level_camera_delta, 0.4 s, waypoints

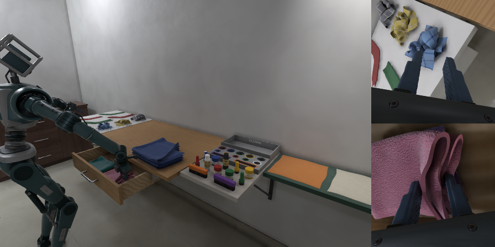R -388 647 1054, -12 93 34, 71 32 -63, 33. L -919 400 1659, 67 58 47, -19 74 -65, 29. Base. Camera 1403, 0 29 96, 100 1 0

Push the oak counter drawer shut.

R503495498500500499516 B500500500
